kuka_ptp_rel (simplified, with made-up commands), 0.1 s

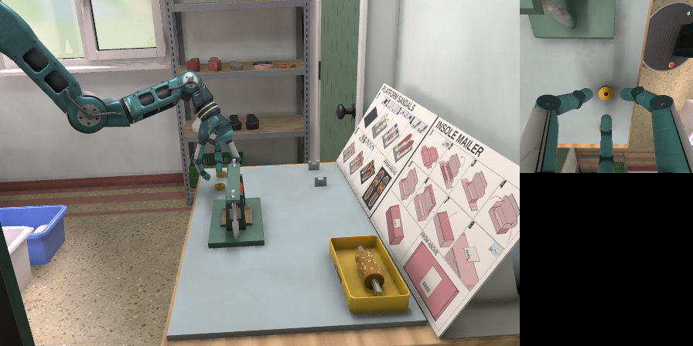R joints -28 24 79 -33 -80 -126, 529 168 965, 0 -1 -100, -89 46 -1, 49, tips 0 -33 152, 28 16 152, -28 16 153. Torso joints 828. Base. Camera 656 -984 1413, -1 93 -37, 100 0 -4

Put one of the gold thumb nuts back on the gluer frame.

PTP_REL {A1 0.06, A2 -0.07, A3 -0.06, A4 0.00, A5 0.14, A6 0.02}
GRIP(48.7)
